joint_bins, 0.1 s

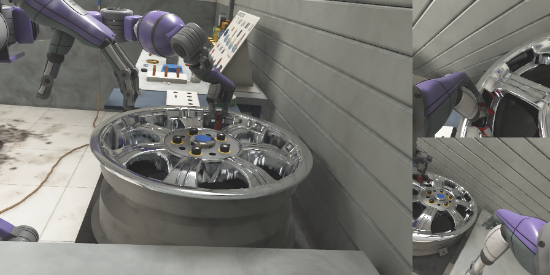R joints 147 85 -72 128 90 -93 43, 418 -311 1042, 0 0 -100, 100 0 0, 96, tips 15 -12 123, 21 106 124, 4 106 125, -13 107 122. L joints 128 28 -92 80 57 -83 81, 679 135 879, 0 -1 -100, -90 -45 0, 1, tips 15 -35 124, 16 -58 125, 6 -45 64, -10 -43 56. Torso joints 291. Base. Camera 525 -830 1197, 12 92 -37, 99 -9 10

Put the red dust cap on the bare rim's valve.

128 128 128 128 128 129 127 255 128 128 128 128 128 128 128 128 128 128 128 128 125 138 133 132 136 151 86 0 128 128 128 128 128 128 128 128 128 128 128 128 128 128 128 128
